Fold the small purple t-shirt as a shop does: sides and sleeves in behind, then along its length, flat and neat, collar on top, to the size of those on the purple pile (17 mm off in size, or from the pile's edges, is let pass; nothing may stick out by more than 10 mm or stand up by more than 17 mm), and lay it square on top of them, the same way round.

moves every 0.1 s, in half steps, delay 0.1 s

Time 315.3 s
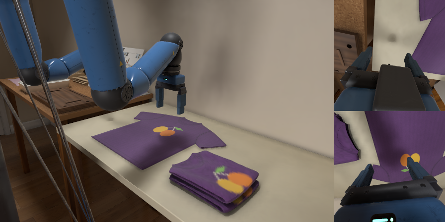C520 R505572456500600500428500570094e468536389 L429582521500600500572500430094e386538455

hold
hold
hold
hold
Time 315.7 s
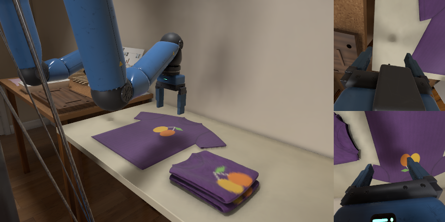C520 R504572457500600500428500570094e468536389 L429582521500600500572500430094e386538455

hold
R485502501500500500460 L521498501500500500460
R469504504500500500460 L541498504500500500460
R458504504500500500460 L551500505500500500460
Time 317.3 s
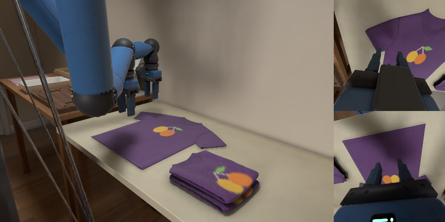C520 R464577460500600500429500570045e460538382 L483581525500600500571501430045e420525477

R443506506 L576498506
R447506505 L570498505
R452506504 L566496506
R456504504 L556496505
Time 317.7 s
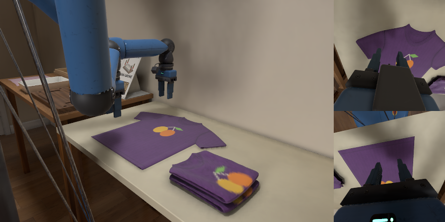C520 R450579461500600500429500570045e458538383 L502580527500600500571500430045e434513483

R465504503 L545498503
R480502502500502500500 L525498502500502500500
R494500500
L500500500
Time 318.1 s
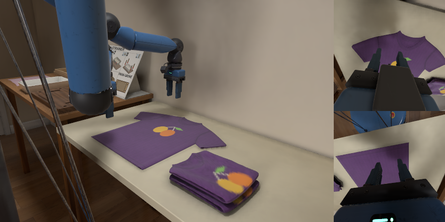C520 R444580462500600500430500571045e457538385 L510580528499600500571501429045e445500487

hold
hold
hold
R500508500e501510498 L500508500e498512499
R500524500e501524498 L500522500e498526499
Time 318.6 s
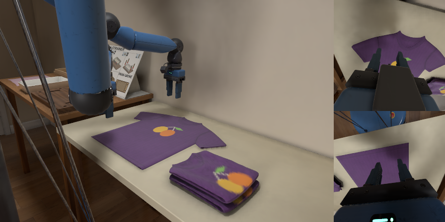C520 R444580461500600500430500571045e457538384 L510580528500600500571500429045e445500487

R500538500e501536498 L500538500e500536500
R500548500e501542498 L500548500e503536503
R500552500e501542496 L500552500e503534503
R500544500e501540498 L500544500e501538503
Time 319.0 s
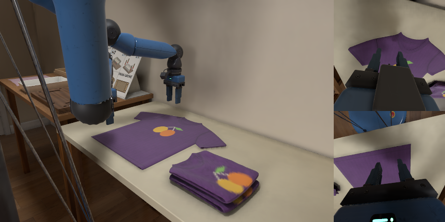C520 R444588461500600500430500571045e457545384 L510588528500600500571500429045e445507487

R500538500e500540500 L500538500e500542500
R498536499e500540500 L500538500e498542499
R498538499e501540498 L500540500e500542500
R500534500e500540500 L500534500e496546499
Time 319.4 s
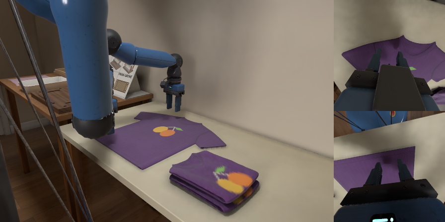C520 R444598461500600500430500571045e457554384 L510598528500600500571500429045e445516487

R500520500e499534502 L500520500e494542498
R500506500
hold
hold
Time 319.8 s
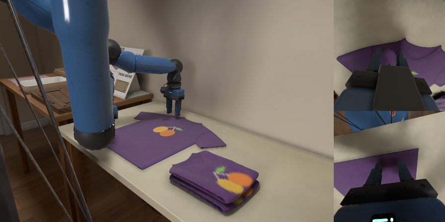C520 R444603462500600500430500571045e457561384 L510603528500600500571500429045e444524487

hold
hold
R497508501 L499506502
R493514502 L499514504
